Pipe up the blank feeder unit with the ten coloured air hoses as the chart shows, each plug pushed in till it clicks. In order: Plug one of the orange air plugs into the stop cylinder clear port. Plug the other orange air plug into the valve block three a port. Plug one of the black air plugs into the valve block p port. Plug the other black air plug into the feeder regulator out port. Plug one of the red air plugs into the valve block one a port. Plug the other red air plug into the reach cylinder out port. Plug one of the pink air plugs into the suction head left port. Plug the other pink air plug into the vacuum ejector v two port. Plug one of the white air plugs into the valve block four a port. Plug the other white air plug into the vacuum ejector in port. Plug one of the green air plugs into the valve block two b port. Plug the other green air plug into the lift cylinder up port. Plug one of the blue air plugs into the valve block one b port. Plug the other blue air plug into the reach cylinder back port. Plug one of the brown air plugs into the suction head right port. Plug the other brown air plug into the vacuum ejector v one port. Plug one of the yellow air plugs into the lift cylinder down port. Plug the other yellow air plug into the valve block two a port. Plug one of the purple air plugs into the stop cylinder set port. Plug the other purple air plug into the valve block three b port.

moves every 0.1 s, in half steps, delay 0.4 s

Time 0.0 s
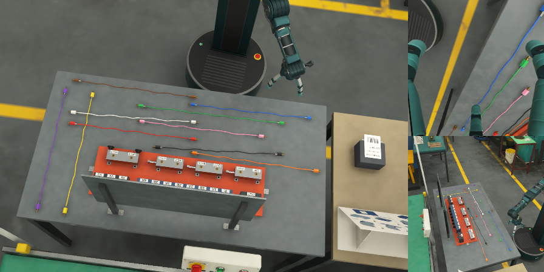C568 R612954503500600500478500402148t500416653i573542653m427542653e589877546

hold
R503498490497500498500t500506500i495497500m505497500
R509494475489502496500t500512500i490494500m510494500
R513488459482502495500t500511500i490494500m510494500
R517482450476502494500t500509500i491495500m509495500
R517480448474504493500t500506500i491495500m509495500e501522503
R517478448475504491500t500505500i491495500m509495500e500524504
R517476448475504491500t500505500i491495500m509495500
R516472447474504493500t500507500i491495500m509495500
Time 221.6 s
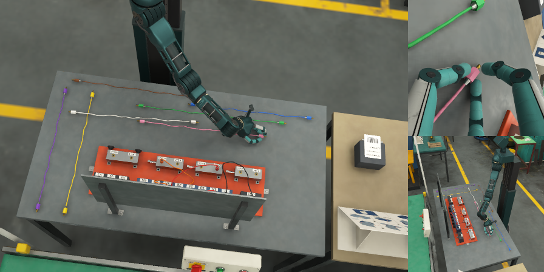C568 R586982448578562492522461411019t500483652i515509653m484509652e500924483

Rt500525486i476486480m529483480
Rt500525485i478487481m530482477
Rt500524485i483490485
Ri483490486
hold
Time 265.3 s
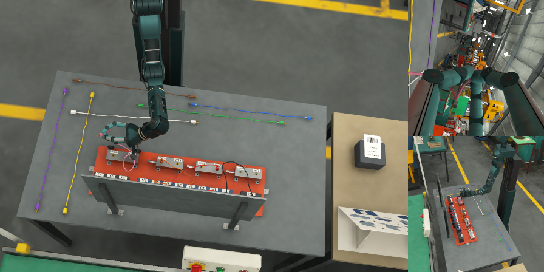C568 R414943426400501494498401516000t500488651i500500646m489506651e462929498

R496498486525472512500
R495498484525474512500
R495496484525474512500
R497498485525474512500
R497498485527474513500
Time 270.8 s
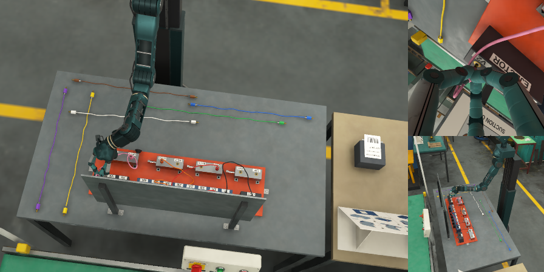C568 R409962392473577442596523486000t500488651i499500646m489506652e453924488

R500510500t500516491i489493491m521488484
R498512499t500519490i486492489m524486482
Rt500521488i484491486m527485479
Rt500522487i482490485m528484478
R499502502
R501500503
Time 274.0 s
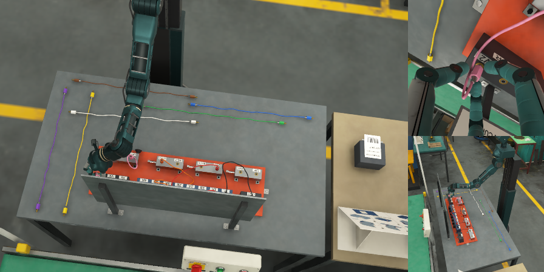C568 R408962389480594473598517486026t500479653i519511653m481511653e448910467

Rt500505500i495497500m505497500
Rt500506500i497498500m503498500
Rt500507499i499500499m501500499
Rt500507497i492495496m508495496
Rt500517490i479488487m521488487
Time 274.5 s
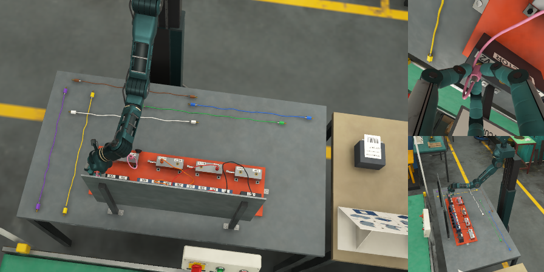C568 R407962389480594473598517486014t500485653i513508653m487508653e448910467

Rt500525484i469482477m531482477
Rt500527482i466481473m534481473
R501504498503500499500
R501508498504500497500i467481474
R501512498
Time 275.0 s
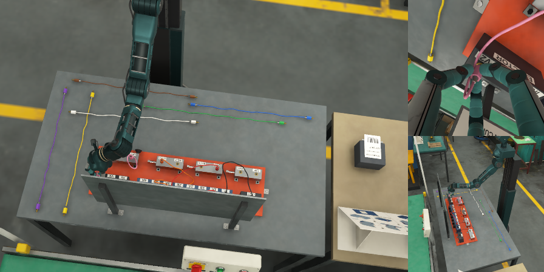C568 R407962389480594473598517486010t500488653i512507653m489507653e448910467

R499518497
R500522496
R500524496
R500526496
R499526497
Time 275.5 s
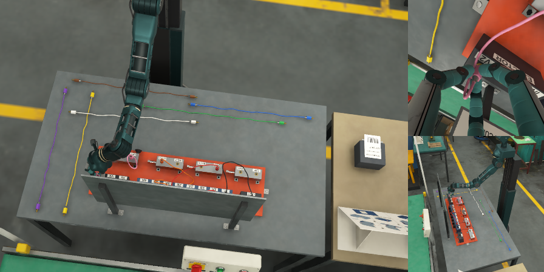C568 R407962389480595474598517486009t500488653i512507653m489506653e448909466

R499520497t500526484
R499516497
R499510497
R501504498
R500498500
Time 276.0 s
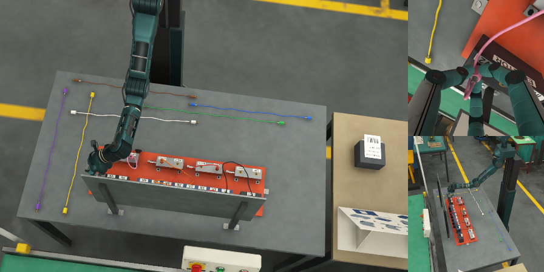C568 R407964389480595474598517486008t500488652i512507653m489506653e448908465

R502496501
hold
R502496501
hold
hold
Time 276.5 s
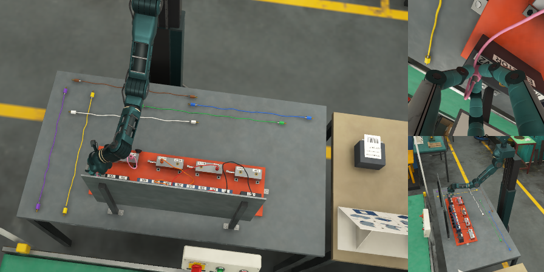C568 R407963389481595475598516486008t500488653i512507653m489506653e448909466

R500502500
R500506500m532482475
Rt500518489i476486483m524486483
Rt500503496i492496494m507496494
Rt500492499i505503499m494503499
Rt500491500i506504500m492504500
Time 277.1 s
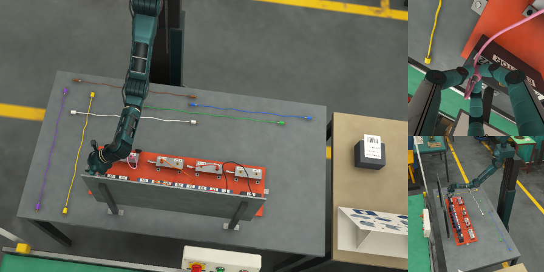C568 R407963389481595475598516486008t500488653i512507653m489506653e448909466

R502504501t500492501i507504501m492505501
Rt500496501m495503501
Rt500499500i506503501m499501500
Rt500501500i505503502
Ri505503502
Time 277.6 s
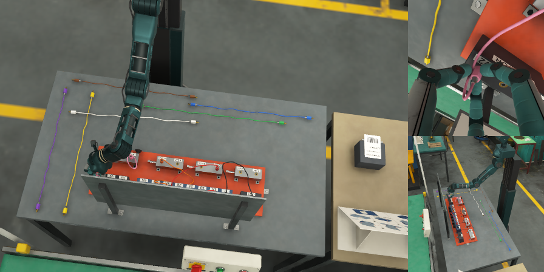C568 R407964389481595474598516486020t500480652i515509651m484509652e448909466

hold
Ri505503503
Ri506503503
R500502500498500499500t500498500i508505503m499501500
R501494503492500502500i509505503
R505482507485500503500t500498500i509505503
R508468514475498504500i507504502
R509454517469498506500i501500500
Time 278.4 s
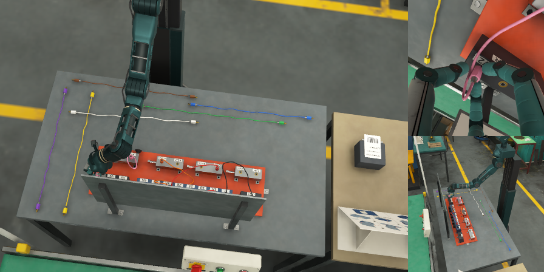C568 R408964389481595474598516486025t500479652i517510651m481511653e448909466

R513436521464498507500i496498498
R515422522462498506500i495497498
R513422521463502500500
R511428517465506492500
R508442514468508484500
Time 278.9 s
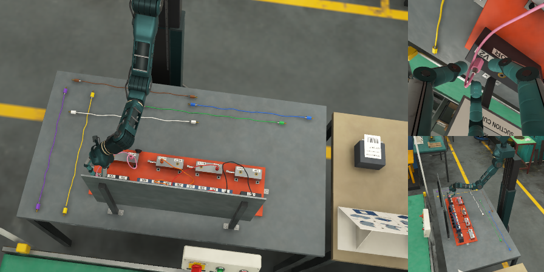C568 R409955391478587456597517484034t500477652i525515654m480512653e451920480

R509456512470510479500
R520472518473512474500
R530482524477510471500
R535494528481510469500
R535502528482510467500
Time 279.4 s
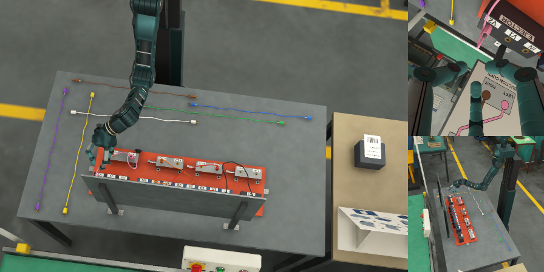C568 R413937395479570431597505476030t500477652i521512653m480512653e453926490

R536508527484510466500
R536510527487510465500
R536512527488510464500
R534512526491512463500
R532512525493512464500
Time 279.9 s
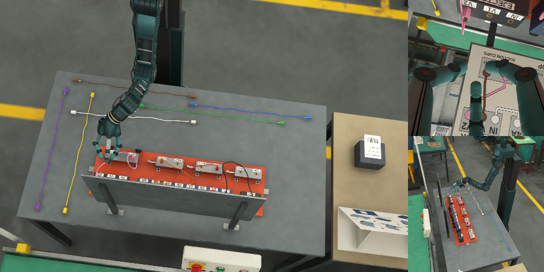C568 R421934402490559420591472468030t500477652i521512653m480512653e454929499

R532512525494512465500
R532512525495512463500
R532512525498512462500
R532512525500514463500
R534512526500514463500
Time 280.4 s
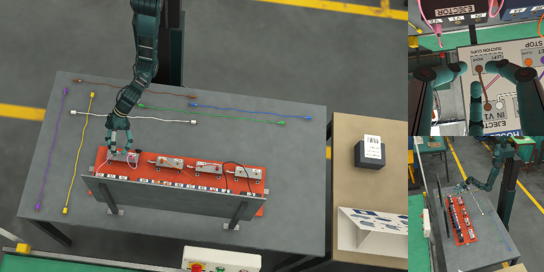C568 R431936408499553415572442463030t500477652i521512652m480512653e455931506

R534512526500514463500
R533512527502514464500
R531510526503514465500
R533510527504512463500
R533510527506514464500
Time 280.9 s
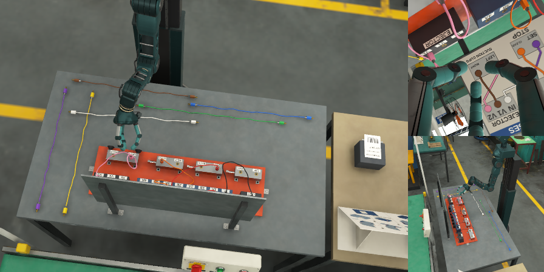C568 R440939415505550414543421457030t500477652i521512652m480512653e456932512

R533510527508514465500
R534510526508514465500
R533512527506514464500
R532512529506516464500
R532510529509516464500
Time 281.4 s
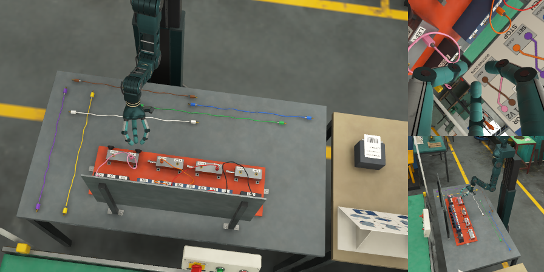C568 R449942423510551415509414450030t500477652i521512652m480512653e457933518

R535508528510514465500
R535510528510514465500
R533510527512514466500
R530508528514514467500
R530508528516514468500
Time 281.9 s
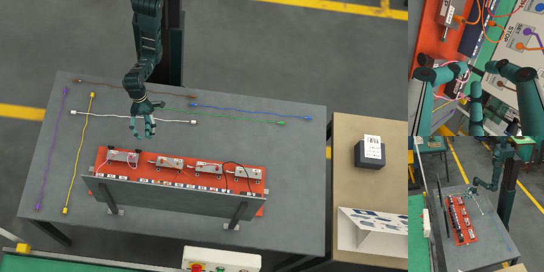C568 R458945430515553416473421445030t500477652i521512652m480512653e459933525

R532508529517512469500
R532508529517512469500
R531508526517512469500
R533510527520510468500
R532510529524510470500
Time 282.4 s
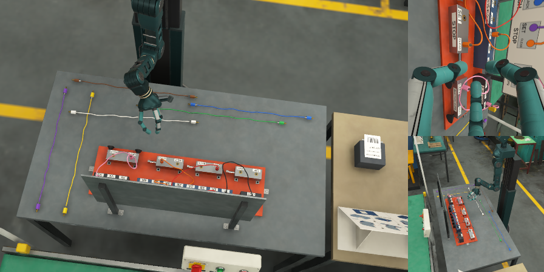C568 R467948438520558421444441442030t500477652i521512652m480512653e461933531

R530510528524510470500
R528512527525508471500
R528512527524508472500
R527512529526508473500
R526514528528506474500
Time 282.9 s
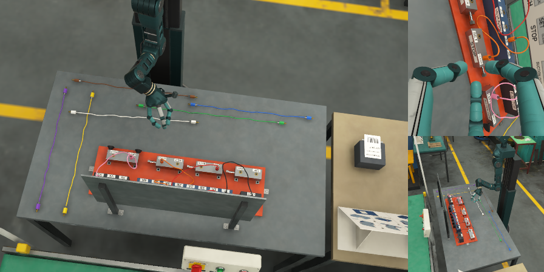C568 R475950445529564429426468441030t500477652i521512652m480512653e462933534

R524514527528506474500
R522516526530506475500
R519518527530506475500
R516518525531506476500
R514520524531508478500
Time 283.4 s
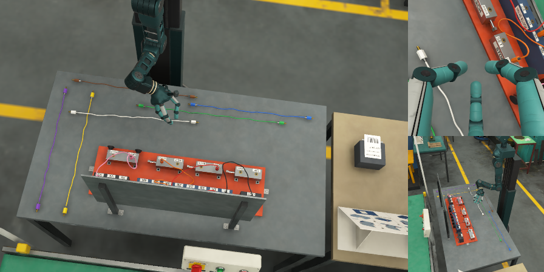C568 R483954454543572445417506444030t500477652i521512652m480512653e463932537

R509522521531510478500
R506524522531512478500
R504524518531512478500
R502526517530512480500
R501528514530512480500
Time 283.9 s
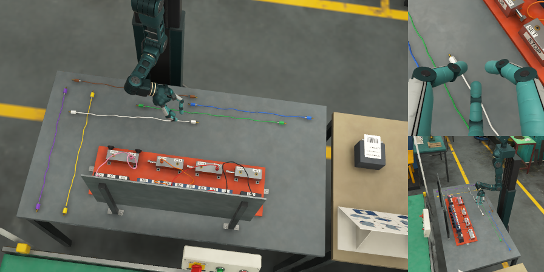C568 R488959461555574462419538456030t500477652i521512652m480512653e464932537

R501528514531512478500
R502528513531510478500
R506530510531508481500
R511536509529500484500
R517538507526494487500
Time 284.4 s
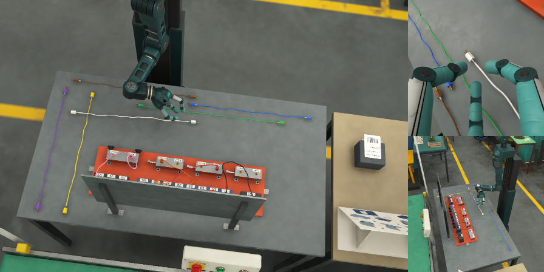C568 R489966466567570476426564480030t500477652i521512652m480512653e465932537

R517532503519492490500
R513522498515494494500
R505512498
R502504501503500499500
hold
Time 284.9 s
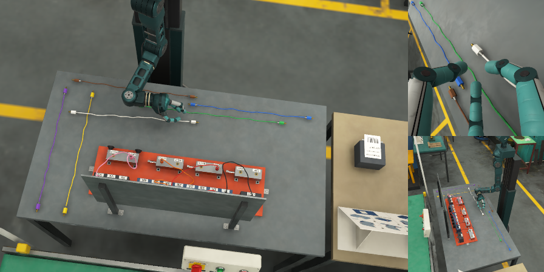C568 R493975469577563493437578500030t500477652i521512652m480512653e462933531

hold
R517498489499500506500
R537498479498498512500
R548502479498498515500
R548508479499498513500
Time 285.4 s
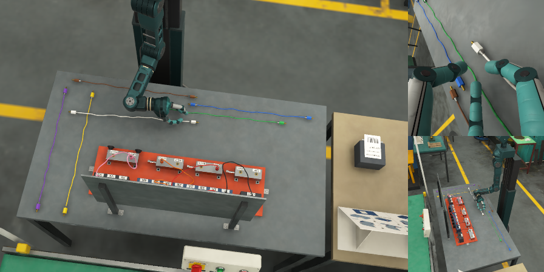C568 R494977470579562497439579503030t500477652i521512652m480512653e461933529

R538514485501500507500
R525520491
R515518494
R508514498
hold
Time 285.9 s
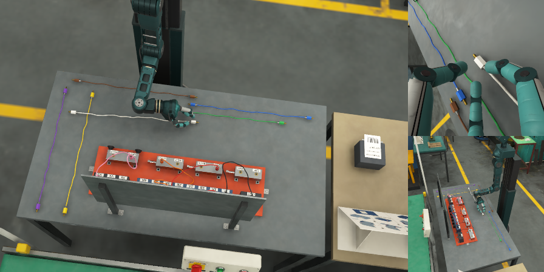C568 R503978465572569498431572501030t500477652i521512652m480512653e460933529

R502502501
hold
Rt500505500i496497500m505497500
hold
Rt500505500i496497500
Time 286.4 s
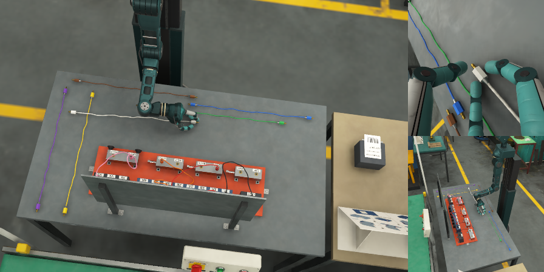C568 R507982464572570498430572502030t500477652i521512652m480512653e459933528

Rt500505500i495497500m505497500
Rt500505500m505497500
Rt500505500i495497500m505497500
Rt500505500i495497500m505497500
Rt500505500i499500499m501500499
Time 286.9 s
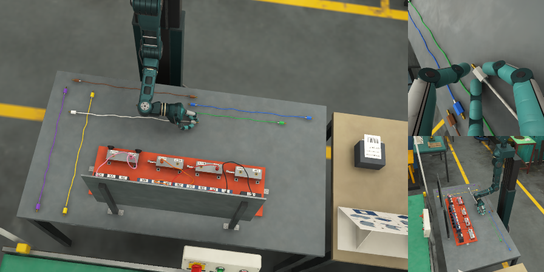C568 R507982464572570498430572502019t500483652i516509653m485509653e459933528

Rt500505500i500500499
Rt500505500
Ri498499499m502499499
Rt500505496i490494495m510494495
Rt500512492i480488488m520488488
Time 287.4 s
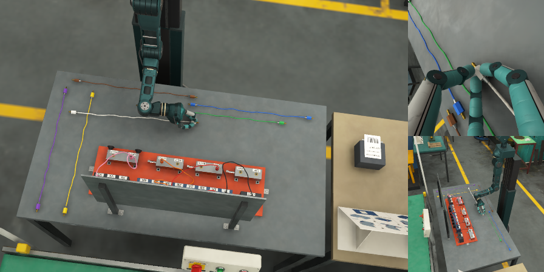C568 R507982464572570498431572502010t500491653i514508653m488507653e459933528

Rt500519486i471483479m529483478
Rt500516489i473484480m527484479
Rt500515490i471483477m530483476
Rt500513490
hold
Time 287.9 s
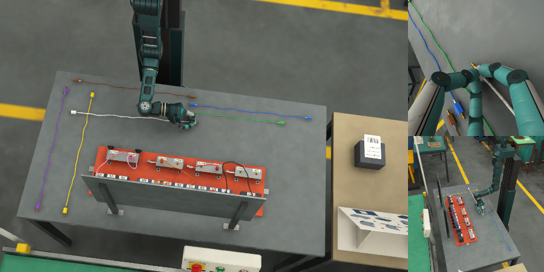C568 R507982464572570498430572502000t500500648i512507652m489506652e459933528

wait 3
Rt500512491
hold
R499492497
R495476493
R487456486500500504500
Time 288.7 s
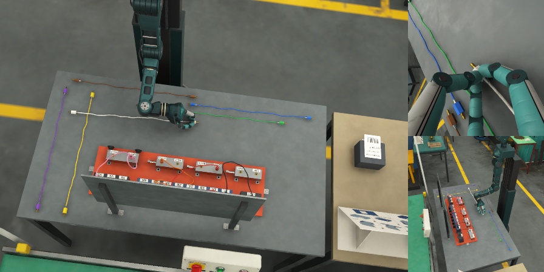C568 R507982464572570498430572502001t500502646i511507652m490506652e459933528

R475438479499498511500
R464428471496496519500
R451424464494494527500
R442428461493492533500
R440436460493490537500
R444446460491494536500
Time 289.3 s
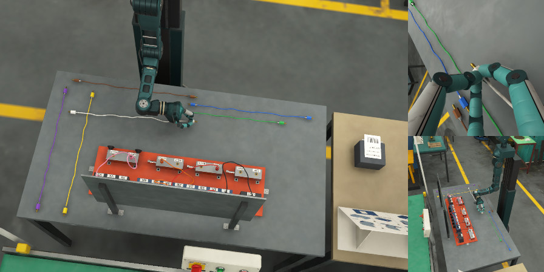C568 R503971460568573498427568500001t500502646i511507652m490506652e459933526

R451454461487500532500
R457462462482504529500
R464468462476506528500
R468472459474506527500
R470476456473504528500
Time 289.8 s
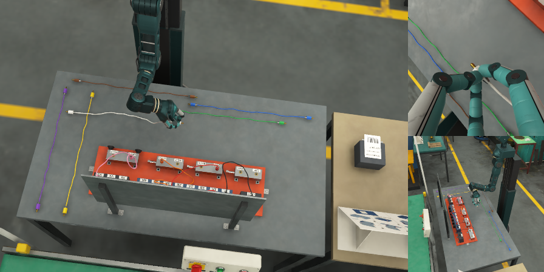C568 R487954450542590495410542492001t500502646i511507652m490506652e457932512

R472478452475504529500
R473482450476502530500
R476484448478500531500
R479486447480498532500
R480488445482496533500
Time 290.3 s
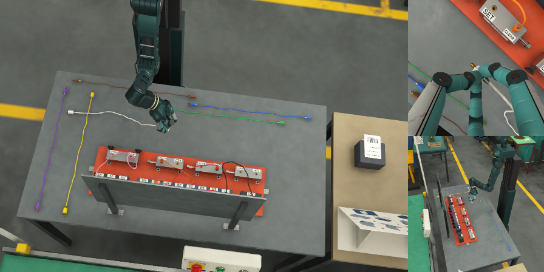C568 R477947438517594472402515489001t500502646i511507652m490506652e457931506

R481490444485496535500
R480490441489496537500
R482492437490496538500
R481494435495494538500
R481494432500494537500
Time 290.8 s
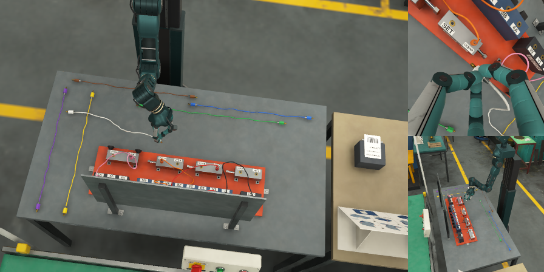C568 R470943423491589455402484488001t500502646i511507652m490506652e459929498

R480494429506496535500
R482498426513498535500
R482504430519500531500
R486510439526502524500
R489518450529506518500
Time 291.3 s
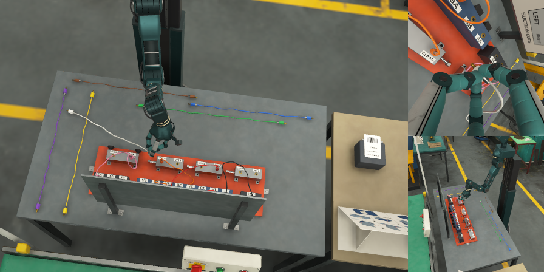C568 R464941406464579451414451485001t500502646i511507652m490506652e464923484

R492526457525506516500
R494542465516504516500
R497562473507500513500
R498568483501498507500
R499556493
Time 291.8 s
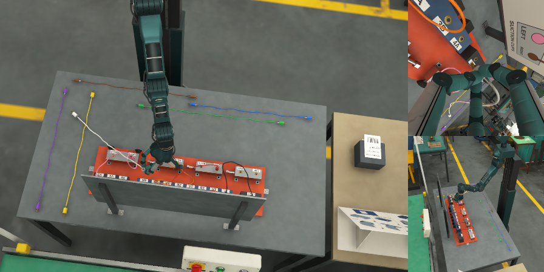C568 R459943389444576468428436474001t500502646i511507652m490506652e469907464

R499534497
hold
R500504500
R500502500500500500500
hold
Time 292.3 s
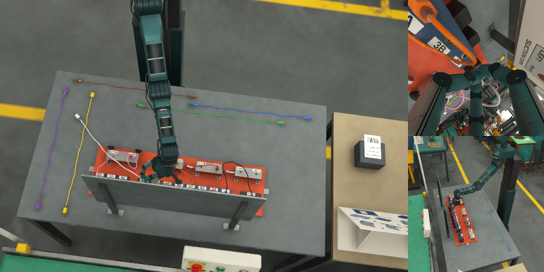C568 R458958384437573473433432471002t500502646i511507652m489506652e471902460

hold
R499508502498498499500
R498514503497496498500
R499516502
R500512500
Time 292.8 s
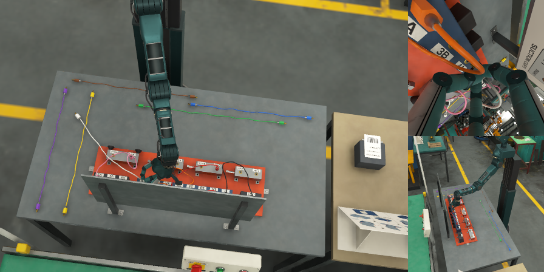C568 R458959384438573472433432471002t500502646i511507652m489506652e471902460

R500508500
R500506500
R502508501
R502510501
hold
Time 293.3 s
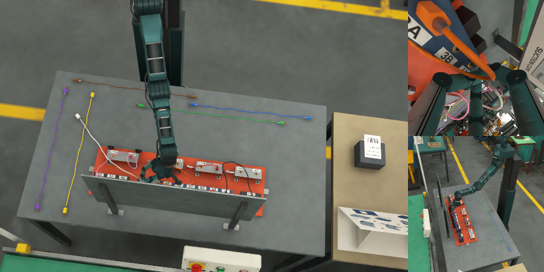C568 R458962384439573470433432471002t500502646i511507652m489506652e470904461

hold
hold
R502502501
R502494501
hold
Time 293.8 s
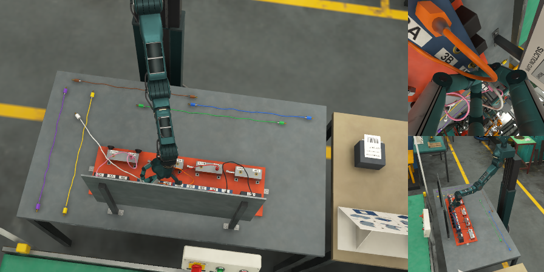C568 R458962384438573470433431472002t500502646i511507652m489506652e470904461

hold
hold
R501500498497500505500
R499500497493500512500
R498504499492498518500
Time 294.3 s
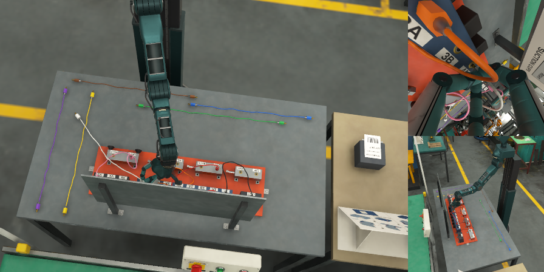C568 R458962384439573470433432471002t500502646i511507652m489506652e470904461

R500504500490498522500
R499504502490498517500
R499502502493500512500
R500498500
R500498500499500502500
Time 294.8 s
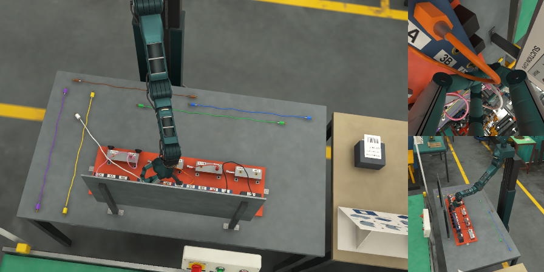C568 R458962384433567467439426474002t500502646i511507652m489506652e472905463

R498500499
R500504500
R500506500
hold
hold
